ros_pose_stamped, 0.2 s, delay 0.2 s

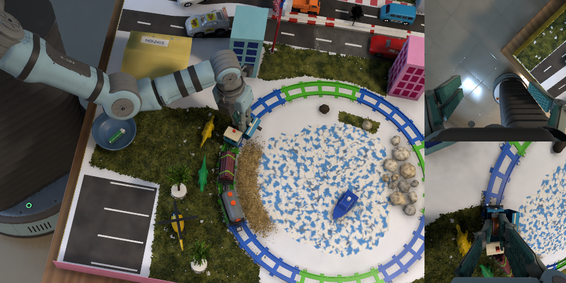R 461 -514 54, 11 -23 -97, 41 -88 25, 13. L 552 212 189, 0 0 -100, 0 -100 0, 120. Camera -81 -1031 1653, 26 29 -92, 81 -58 4
right_pose: {position: {x: 0.4608, y: -0.5143, z: 0.0536}, orientation: {x: 0.969, y: 0.213, z: 0.028, w: 0.123}}
right_gripper: {position: 0.0130}
left_pose: {position: {x: 0.5524, y: 0.2119, z: 0.1889}, orientation: {x: -1.000, y: 0.000, z: 0.001, w: 0.000}}
left_gripper: {position: 0.1200}

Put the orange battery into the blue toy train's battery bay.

right_pose: {position: {x: 0.4609, y: -0.5144, z: 0.0532}, orientation: {x: 0.969, y: 0.213, z: 0.028, w: 0.124}}
right_gripper: {position: 0.0280}
left_pose: {position: {x: 0.5524, y: 0.2118, z: 0.1889}, orientation: {x: -1.000, y: 0.000, z: 0.000, w: 0.000}}
